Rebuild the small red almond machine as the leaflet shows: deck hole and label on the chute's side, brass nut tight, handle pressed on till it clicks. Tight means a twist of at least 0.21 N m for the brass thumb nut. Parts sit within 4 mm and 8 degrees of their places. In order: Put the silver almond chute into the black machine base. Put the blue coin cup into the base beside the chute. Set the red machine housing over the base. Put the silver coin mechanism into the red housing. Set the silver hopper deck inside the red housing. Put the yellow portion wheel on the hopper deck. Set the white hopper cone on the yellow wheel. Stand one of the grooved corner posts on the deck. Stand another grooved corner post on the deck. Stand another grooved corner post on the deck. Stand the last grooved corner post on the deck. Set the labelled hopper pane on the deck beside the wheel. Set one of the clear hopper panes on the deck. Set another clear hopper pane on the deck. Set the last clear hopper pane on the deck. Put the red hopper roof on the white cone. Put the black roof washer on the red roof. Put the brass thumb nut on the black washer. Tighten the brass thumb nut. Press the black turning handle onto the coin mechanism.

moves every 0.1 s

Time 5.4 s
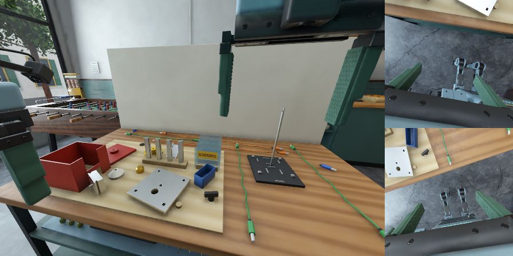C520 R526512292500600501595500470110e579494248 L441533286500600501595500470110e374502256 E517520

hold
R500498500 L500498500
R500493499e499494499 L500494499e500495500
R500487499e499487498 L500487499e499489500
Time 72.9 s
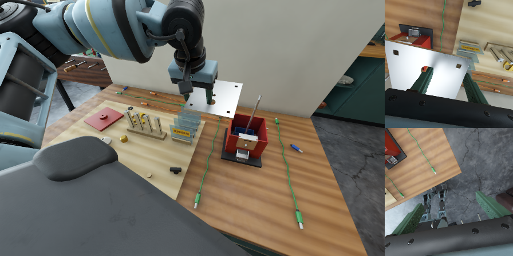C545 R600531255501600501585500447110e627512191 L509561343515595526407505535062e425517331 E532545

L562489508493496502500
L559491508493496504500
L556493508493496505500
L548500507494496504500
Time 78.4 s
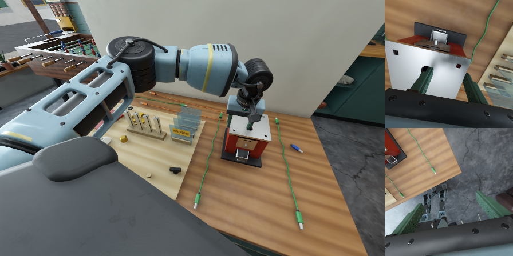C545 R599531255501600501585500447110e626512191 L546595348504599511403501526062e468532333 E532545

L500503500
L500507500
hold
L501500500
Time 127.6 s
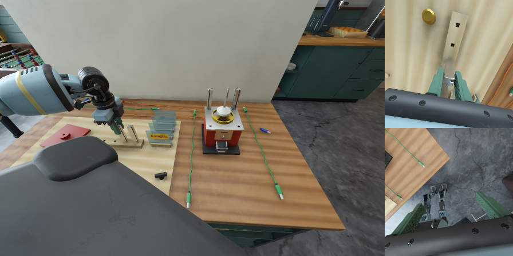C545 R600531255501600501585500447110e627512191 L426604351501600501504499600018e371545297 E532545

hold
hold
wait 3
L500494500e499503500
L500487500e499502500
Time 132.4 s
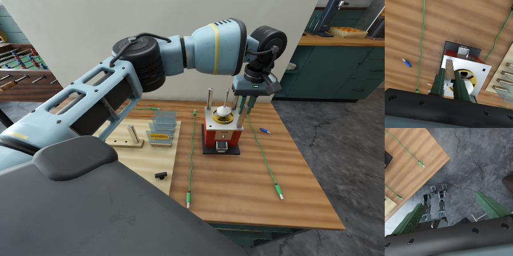C545 R600532255501600501585500447110e627512191 L547579350501600500400501500018e472531332 E532545

hold
L500499500
L500493499
L500484499
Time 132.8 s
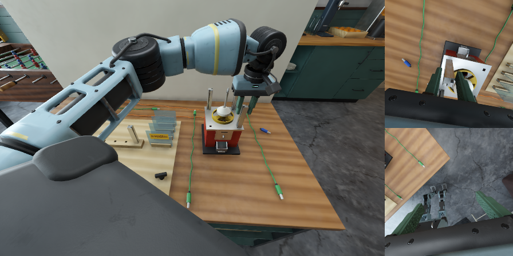C545 R600531255501600501585500447110e627512191 L547578350501600501400501500030e472531332 E532545

L500477500
L500474500
L494474500500500500510
L484477500
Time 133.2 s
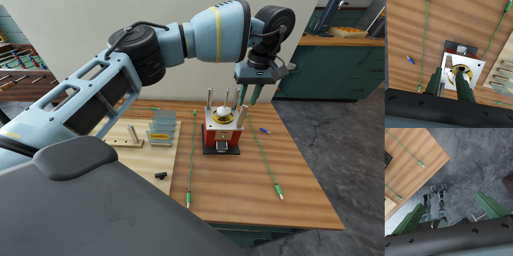C545 R600531255501600501585500447110e627512191 L546568350501600501400501500035e472526331 E532545

L469486501500501500500
L454501501
L445512501
L442516500
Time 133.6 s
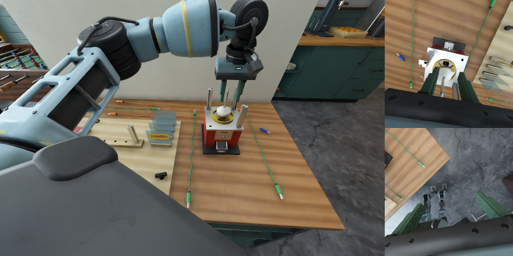C545 R600532255500600501585500447110e627512191 L529567350501600501400501501040e454526336 E532545

L443515500499501501500
L443515500
L444516500e444510496
L443516500e445510492
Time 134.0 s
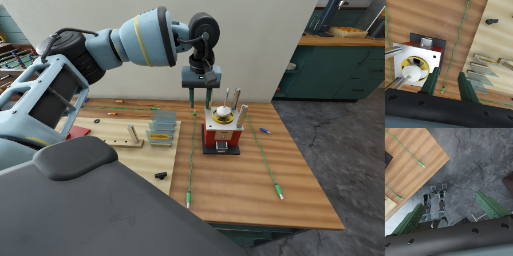C545 R600531255500600501585500447110e627512191 L504573350501600501400501502040e429530336 E532545

L443515500500501500500e446511488
L443515500e447512484
L444515500e448513480
L444514500e452512477
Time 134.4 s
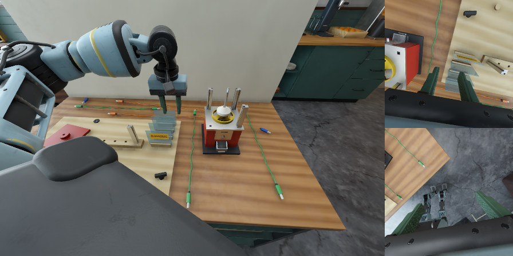C545 R600531255500600501585500447110e627512191 L480580350501600501400501503040e406535329 E532545

L444514501499501501500e455510474
L444516500
L444515500500501500500
L443516500
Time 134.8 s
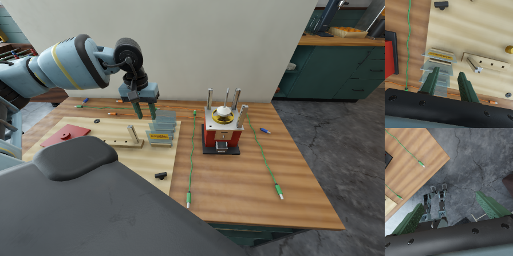C545 R600531255500600501585500447110e627512191 L456586350501600500400501504040e387541317 E532545

L450516500
L462518500
L477516500
L491508501
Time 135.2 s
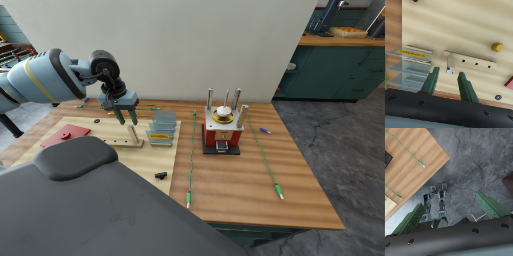C545 R600531255501600501585500447110e627512191 L439594350501600500400501504040e376544305 E532545

hold
L500499500
hold
L500505500
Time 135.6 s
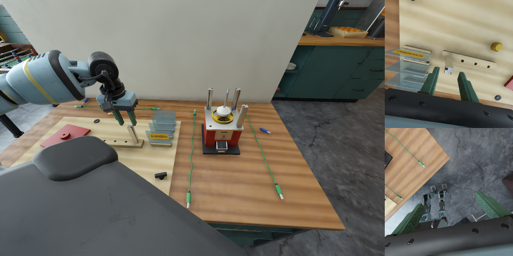C545 R600531255501600501585500447110e627512191 L439594350501600500400501504040e376544305 E532545

L500516500
L500523500
L500524500500501500500
L500518500
